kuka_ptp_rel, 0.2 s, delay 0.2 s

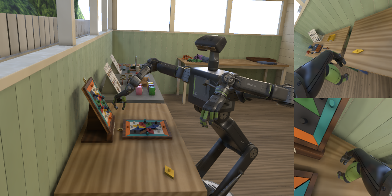R joints 111 64 -124 109 55 -70 92, 504 -376 84, 0 0 -100, 80 -61 0, 30, tips 15 24 124, 24 70 125, 6 70 125, -10 40 66, -21 39 60. L joints 57 102 -36 135 79 -80 58, 347 392 224, 0 -1 -100, -94 -34 0, 31, tips 15 -24 124, 24 -70 125, 6 -70 125, -10 -40 66, -21 -39 59. Torso joints 360. Base. Camera 1117 1304 666, -42 -86 -27, -90 43 3

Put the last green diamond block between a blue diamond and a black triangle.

R: PTP_REL {A1 -1.44, A2 1.64, A3 1.39, A4 -8.37, A5 1.62, A6 1.51, A7 -3.71}
L: PTP_REL {A1 0.02, A2 -0.01, A3 0.06, A4 -0.03, A5 0.05, A6 -0.06, A7 -0.04}
L: GRIP(30.7)
